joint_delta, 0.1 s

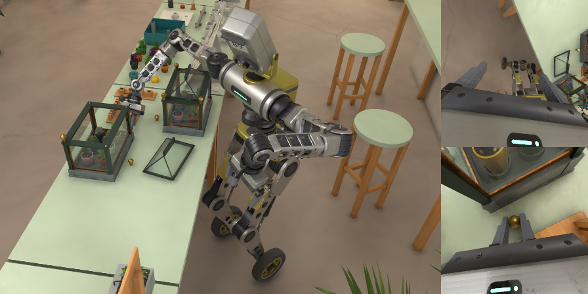R joints 73 93 -114 88 -41 27 -73, 370 -503 23, 50 29 -82, 50 -87 0, 23. L joints -35 117 51 83 -54 100 -162, 420 374 382, 0 -26 -97, 0 -97 26, 110. Torso joints 397. Base. Camera 1031 1019 1315, -48 -58 -66, -79 61 4

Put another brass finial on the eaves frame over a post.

R506528536526435528562477 L500499500500500500500500 B500500500
